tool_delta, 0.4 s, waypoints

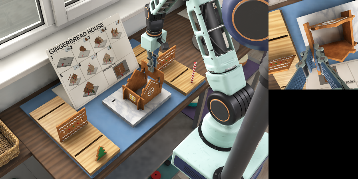R 85 884 1019, 1 100 0, -70 1 -72, 6. Base. Camera 1052, 0 71 70, 100 0 0

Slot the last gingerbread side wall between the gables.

R500501535500500500494 B500500500
